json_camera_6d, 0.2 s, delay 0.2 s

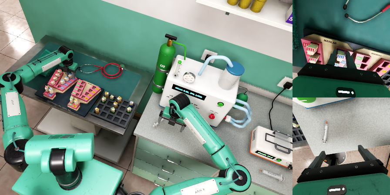R 126 145 1139, -11 58 81, 93 36 -13, 110. L -517 -149 1503, -12 60 79, 95 30 -9, 31. Camera 1248, 11 -58 -81
{"right": {"position": [0.126, 0.145, 1.139], "rotation": [0.363, -0.733, 0.575, 0.925, 0.356, -0.131], "gripper": 0.110}, "left": {"position": [-0.517, -0.149, 1.503], "rotation": [0.295, -0.743, 0.600, 0.948, 0.305, -0.089], "gripper": 0.031}}

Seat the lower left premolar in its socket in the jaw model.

{"right": {"position": [0.126, 0.145, 1.138], "rotation": [0.363, -0.734, 0.574, 0.925, 0.356, -0.130], "gripper": 0.110}, "left": {"position": [-0.513, -0.163, 1.481], "rotation": [0.286, -0.747, 0.600, 0.951, 0.297, -0.085], "gripper": 0.031}}
